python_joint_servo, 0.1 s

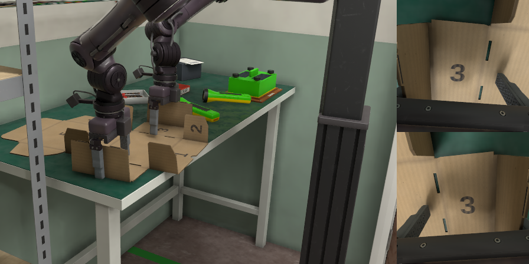R joints 56 16 -99 80 -60 -26 146, 385 -9 19, 0 8 -100, 2 -100 -8, 110. L joints 32 57 -68 92 -58 -24 111, 377 281 19, 0 -8 -100, 2 -100 8, 110. Torso joints 856. Base. Camera -151 1157 458, 32 -89 -33, -93 -36 4
right.servo_j([0.985, 0.287, -1.733, 1.390, -1.050, -0.448, 2.555])
right.gripper.move(0.110)
left.servo_j([0.561, 0.997, -1.182, 1.609, -1.012, -0.424, 1.945])
left.gripper.move(0.110)
torso.move(0.856)
base.move(0.000, 0.000, 0.000)

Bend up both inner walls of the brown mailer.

right.servo_j([1.013, 0.297, -1.732, 1.441, -1.058, -0.434, 2.589])
left.servo_j([0.569, 1.014, -1.165, 1.659, -1.041, -0.412, 1.978])
